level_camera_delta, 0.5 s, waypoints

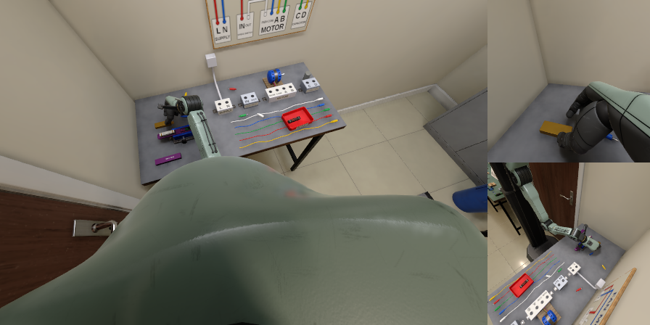R -389 663 529, -59 79 -17, -27 0 96, 21, tips 20 28 148, 20 84 150, 8 52 89, -13 49 79. Base. Camera 1512, 0 92 39, 100 0 0

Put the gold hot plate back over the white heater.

R491506498500500500503t500499500i499502500m500501501r500500501 B500500500
